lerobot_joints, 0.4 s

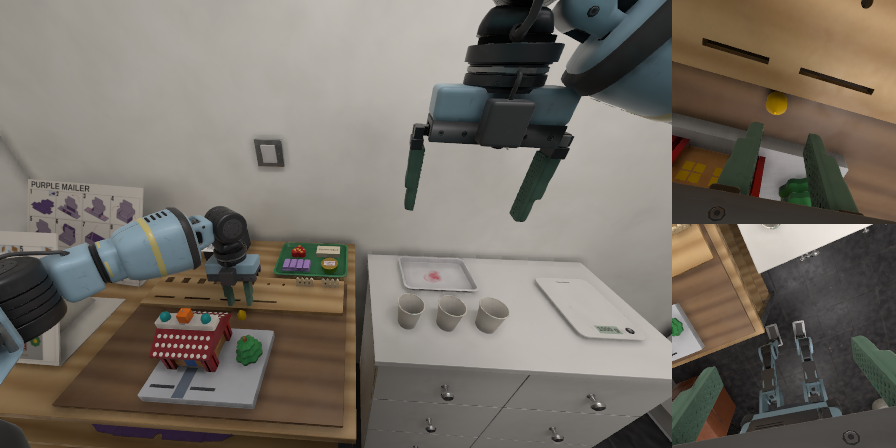R joints 127 18 -72 85 -69 115 -105, 425 -72 442, 0 0 -100, 0 -100 0, 110. L joints 89 50 -82 82 87 -91 44, 504 343 80, -15 -4 -99, 21 -98 0, 35. Torso joints 487. Base. Camera 140 19 580, 82 18 -54, 21 -98 0
{"right_j1.pos": 126.9, "right_j2.pos": 18.3, "right_j3.pos": -72.0, "right_j4.pos": 85.1, "right_j5.pos": -69.3, "right_j6.pos": 115.2, "right_j7.pos": -105.0, "right_grip.pos": 100, "left_j1.pos": 89.5, "left_j2.pos": 49.6, "left_j3.pos": -82.3, "left_j4.pos": 81.7, "left_j5.pos": 87.1, "left_j6.pos": -90.9, "left_j7.pos": 43.7, "left_grip.pos": 32, "t1.pos": 486.8, "forward.pos": 0.0, "left.pos": 0.0, "turn_left.pos": 0.0}

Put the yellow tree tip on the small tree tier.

{"right_j1.pos": 127.2, "right_j2.pos": 18.3, "right_j3.pos": -71.9, "right_j4.pos": 85.1, "right_j5.pos": -69.2, "right_j6.pos": 115.3, "right_j7.pos": -104.9, "right_grip.pos": 100, "left_j1.pos": 88.8, "left_j2.pos": 49.5, "left_j3.pos": -83.2, "left_j4.pos": 79.9, "left_j5.pos": 86.9, "left_j6.pos": -90.0, "left_j7.pos": 38.9, "left_grip.pos": 32, "t1.pos": 485.7, "forward.pos": -0.1, "left.pos": 0.0, "turn_left.pos": 0.0}
